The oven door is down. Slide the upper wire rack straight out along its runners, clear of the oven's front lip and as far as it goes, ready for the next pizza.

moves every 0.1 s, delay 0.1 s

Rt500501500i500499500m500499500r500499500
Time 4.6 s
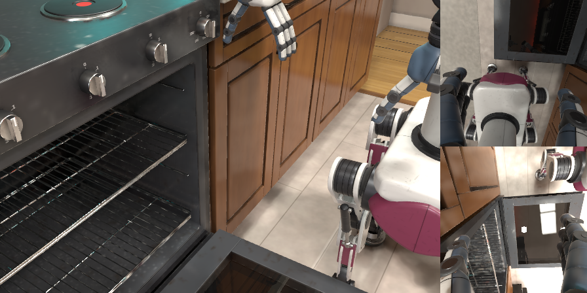C534 R521588480500600500585500447126t500425645i523574647m500574647r477574647e530455453 L588597409500600500415500553126t500576645i523426647m500426647r477426647e635496362

R500500499500502500500t500509500i500491500m500491500r500491500 L504500497
R500500496500505500500t500512500i500488500m500488500r500488500 L510500494
R500501492500511500500t500511499i500489499m500489499r500489499 L519500488
R499502487500518500500t500508499i500490499m500490499r500490499 L527500482
R497505482500526500500t500507500i500489500m500489500r500489500 L533500477
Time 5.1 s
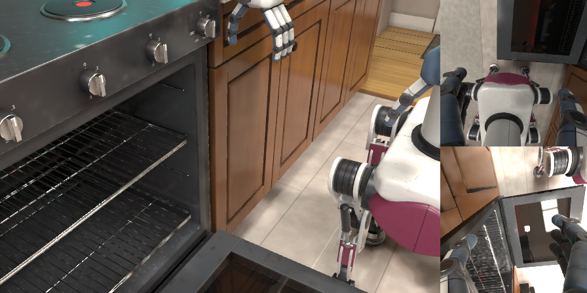C534 R521588478500600500578500438107t500436645i523561647m500561647r477561647e530455454 L594597405500600500415500553126t500576645i523426647m500426647r477426647e639495359

R496509478500533500500t500506500i500488500m500488500r500488500 L537500475
R494514475499538500500t500507500i500488500m500488500r500488500 L535500477
R492519474498541500500t500507500i500488500m500488500r500488500 L530500480
R490524475496543499500t500508499i500488500m500488500r500488500 L522500486
R488529476495543500500t500509499i500488500m500488500r500488500 L512500492
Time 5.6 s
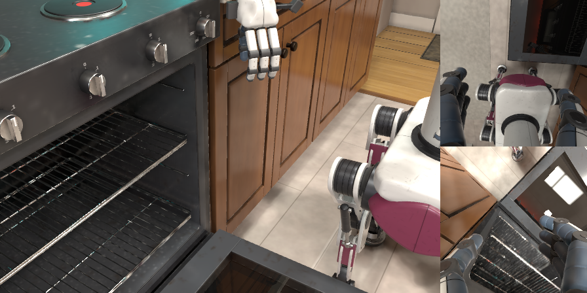C534 R519595465500600499524499403081t500445645i523544647m500544647r477544647e524457458 L612597394499600500415499553126t500576645i523426647m500426647r477426647e657491351

R486533478493542501500t500510500i500489500m500489500r500489500 L505500497
R485535479492540502500t500511500i500495500m500495500r500495500
R482538482489539504500t500511500i500496500m500496500r500496500
R480540484487537507500t500511500
R479541487486536511500t500501500m500499500r500499500
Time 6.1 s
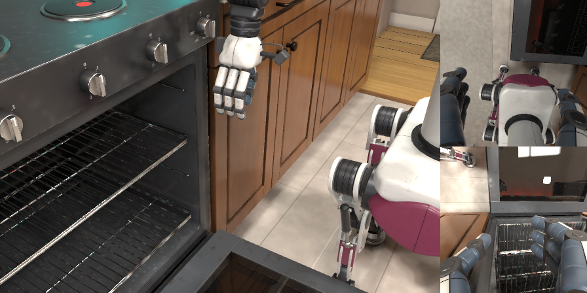C534 R511614454492599486451484414056t500459645i523532647m500532647r477533647e515475453 L614597393500600500415500553126t500576645i523426647m500426647r477426647e661491350

R478541489486534515500t500509499i500493499m500493499r500493499
R476541491485531520500t500504500i500499500m500499500r500499500
R474540493485528524500t500505500
R473538496486525529500t500508499i500498500m500498500r500498500
R472535498487522533500t500502500i500502500m500501500r500501500
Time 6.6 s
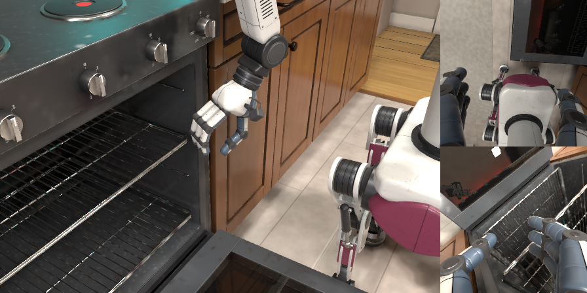C534 R497635448451584476425446463046t500466645i523530646m500530646r477530646e513506444 L614597393500600500415500553126t500576645i523426647m500426647r477426647e660491350

R473531500489519535500
R475527502492516536500m500502500r500502500
R479521503494512533500i500501500
R484515503496508528500
R488509502498505521500
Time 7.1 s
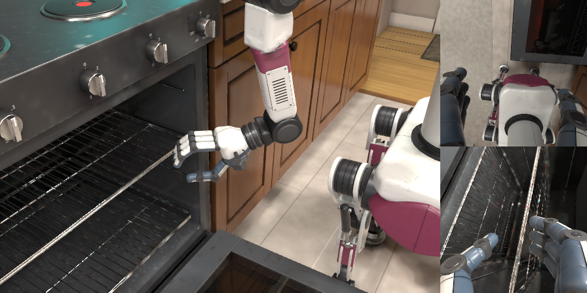C534 R483649448408538486463407495045t500468645i523531646m500530646r477530646e524546443 L614597393500600500415500553126t500576645i523426647m500426647r477426647e660491350

R493505501500503514500
R497502500500501507500
R499501500500500503500
hold
hold
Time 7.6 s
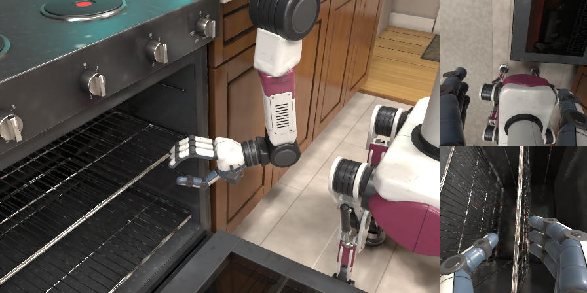C534 R480650449403521490479402498045t500468645i523531646m500531646r477531646e531559447 L614597393500600500415500553126t500576645i523426647m500426647r477426647e660491350

R498500500t500501500m500499500r500499500
R487502501t500505500i500495500m500495500r500495500
R473503503
R461504506m500495500r500495500
R456503507t500505500i500495500m500495500r500495500
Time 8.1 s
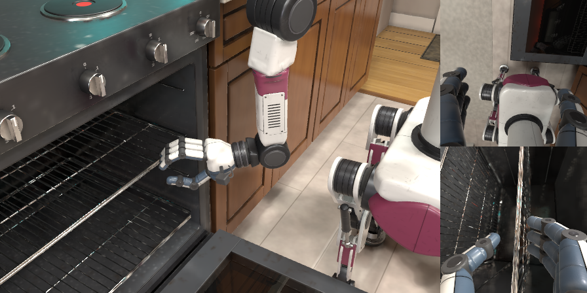C534 R472651449403520490480402498038t500471645i523527646m500527646r477527646e530560449 L614597393500600500415500553126t500576645i523426647m500426647r477426647e660491350

R462502506500499499500i500496500m500495500r500495500
R472501504t500504500i500495500m500496500r500495500
R481500502t500504500i500496500m500496500r500496500
R489500501t500504500i500496500m500496500r500496500
R495500501t500504500i500496500m500496500r500496500
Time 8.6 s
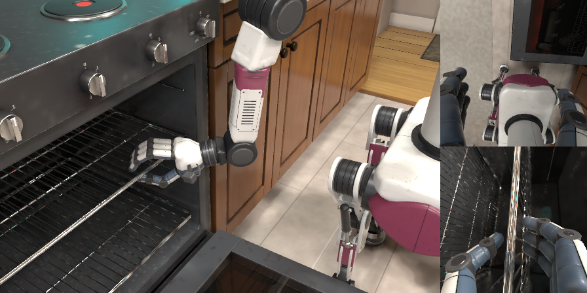C534 R456652451403521489479402498026t500477645i523521646m500520646r477520646e526561455 L614597393500600500415500553126t500576645i523426647m500426647r477426647e660491350

Rt500504500i500496500m500496500r500496500
Rt500504500i500496500m500496500r500496500
Rt500504500i500496500m500496500r500496500
R500500500t500504500i500496500m500495500r500500501
Rt500504500i500495500m500501500r500501500
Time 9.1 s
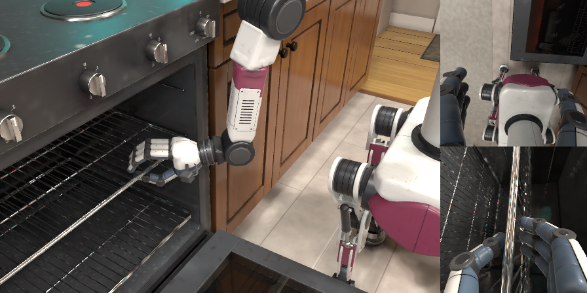C534 R455652451403521489479402498016t500482645i523516647m500516647r477516647e526561455 L614597393500600500415500553126t500576645i523426647m500426647r477426647e660491350

Rt500504500i500501500m500501500
Rt500504501i500501500
Rt500504501
Rt500505500
Rt500506500
Rt500506500
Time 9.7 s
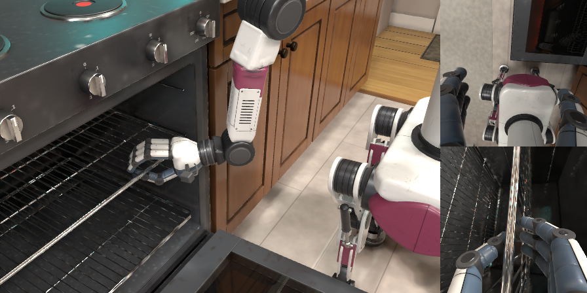C534 R455652451403521489479402498011t500488645i523517647m500517647r477517647e526561455 L614597393500600500415500553126t500576645i523426647m500426647r477426647e660491350

Rt500504498i500497499m500497499r500498499
Rt500512493i500491497m500491497r500492497
Rt500523485i500485494m500485494r500485494
R502500499t500528480i500482492m500482492r500483493
R505500498i500483493m500483493
R511500493i500483493m500483493r500484494
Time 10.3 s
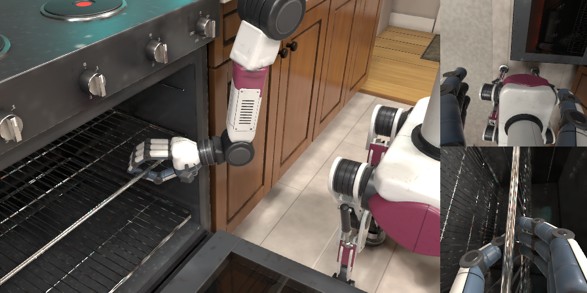C534 R455652451403521489479402498003t500494644i523514646m500514646r477514646e526561455 L614597393500600500415500553126t500576645i523426647m500426647r477426647e660491350

R520500488
R531500480
R540500474
R546500470
R547500469
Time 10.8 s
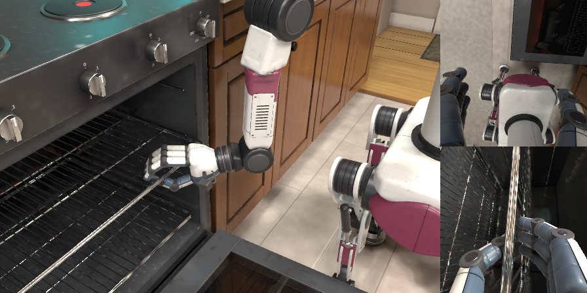C534 R468652443403521489479402498003t500494643i523514646m500514646r477514646e530560449 L614597393500600500415500553126t500576645i523426647m500426647r477426647e660491350

R547500469
R547500469
R548500469
R548501469
R542501472
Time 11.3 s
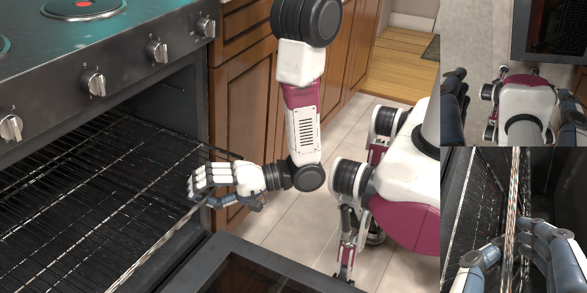C534 R493652428403521489479402498003t500494643i523514646m500514646r477514646e541561439 L614597393500600500415500553126t500576645i523426647m500426647r477426647e660491350

R535500478
R526500484
R518501488
R513501492 L500500500
R509500495
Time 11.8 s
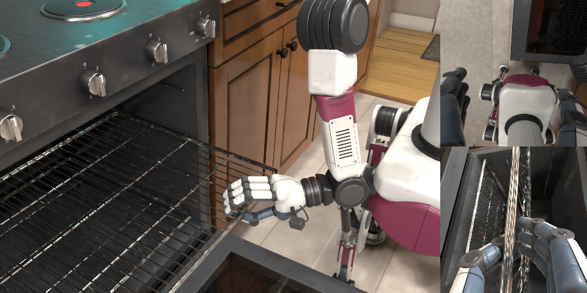C534 R510652417403521489479402498003t500494643i523514646m500514646r477514646e551563434 L614597393500600500415500553126t500576645i523426647m500426647r477426647e660491350

R508500496
hold
hold
R509500495t500515492i500491497m500491497r500491497
R512500494t500499500i500499500m500499500r500499500
R516500493500498499500t500498500i500501500m500501500r500501500
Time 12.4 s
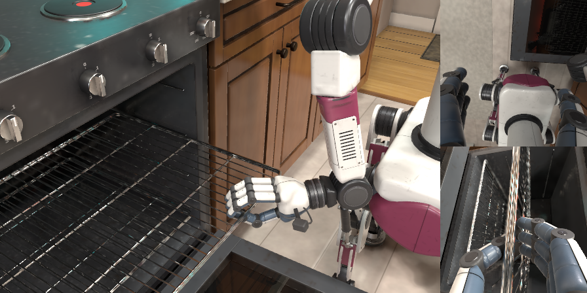C534 R511652417403521490480402498003t500494644i523514646m500514646r477514646e552563434 L614597393500600500415500553126t500576645i523426647m500426647r477426647e660491350

R517500494t500498500i500503500m500503500r500503500
R520499494500498500500t500498499i500504499m500504499r500504499
R525496493500498500500t500490499i500508499m500508499r500508499
R529493492500497500500t500478499i500515500m500516500r500516500
R531491492500497501500t500474501i500519501m500519501r500519501
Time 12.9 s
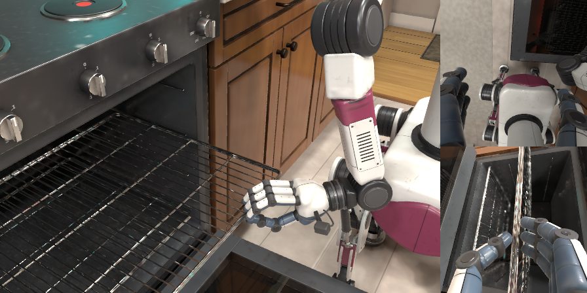C534 R521652414403521487479402497014t500488644i523519646m500519646r477519646e557563432 L614597393500600500415500553126t500576645i523426647m500426647r477426647e660491350

R530488494500497501500t500481501i500513501m500513501r500513501
R527486495500498500500i500506500m500505500r500505500
R522487496500498500500
R517488498
R512490499500499500500
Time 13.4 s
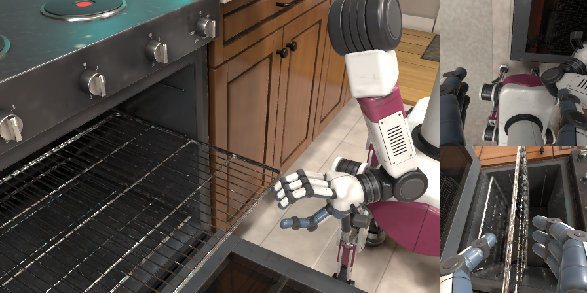C534 R536645411404521482479402496054t500464645i523536647m500535647r477535647e562559427 L614597393500600500415500553126t500576645i523426647m500426647r477426647e660491350

R508493499500499500500
hold
R501499500
hold
hold
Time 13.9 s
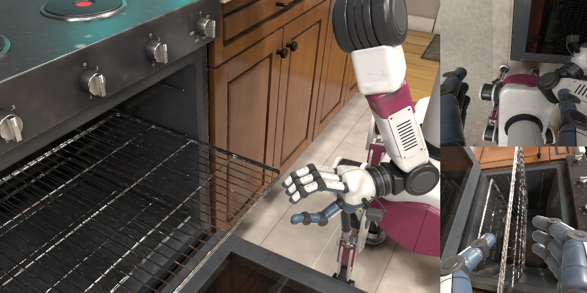C534 R540642410404521481479402496054t500463645i523536647m500535646r477535646e563557426 L614597393500600500415500553126t500576645i523426647m500426647r477426647e660491350

hold
hold
hold
hold
hold
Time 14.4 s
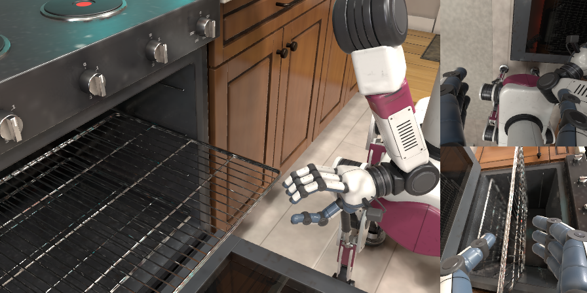C534 R540642410404521481479402496054t500463645i523536647m500535646r477535646e563557426 L614597393500600500415500553126t500576645i523426647m500426647r477426647e660491350

hold
hold
hold
hold
hold
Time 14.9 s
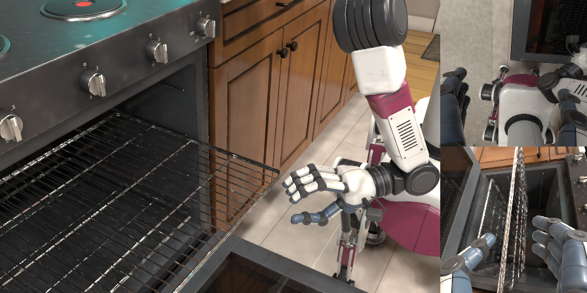C534 R540642410404521481479402496054t500463645i523536647m500535646r477535646e563557426 L614597393500600500415500553126t500576645i523426647m500426647r477426647e660491350

done
